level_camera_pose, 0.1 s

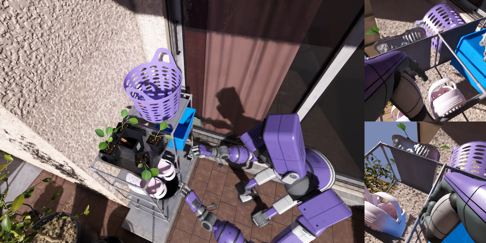R -14 1041 513, -94 33 -6, -33 -95 -2, 0, tips 22 44 81, 18 46 124, 6 43 75, -10 40 66. L -58 1058 326, -66 32 68, 22 95 -23, 69, tips 16 24 118, 21 -84 126, 5 -34 76, -9 -33 67. Camera 1826, -4 80 59, 100 5 0
R496760378406533494467405498000t500500500i500500500m500500500r500500500 L486765332434532568522595477069t500500500i500500500m500500500r500500500

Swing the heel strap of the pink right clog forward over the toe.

R493761367405531492469405498000i499502501m500500501r500500501 L484768334437531572520595476068t499500500m500500501
